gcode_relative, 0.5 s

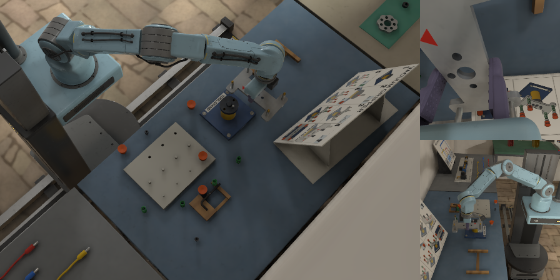R 426 -544 921, 2 1 -100, 100 4 2, 51. Base. Camera -267 -946 2387, 28 25 -93, 70 -72 2

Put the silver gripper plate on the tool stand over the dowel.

G91 G1 X-36.2 Y17.2 Z9.2 A0.0 B0.0 C32.3 S41.9
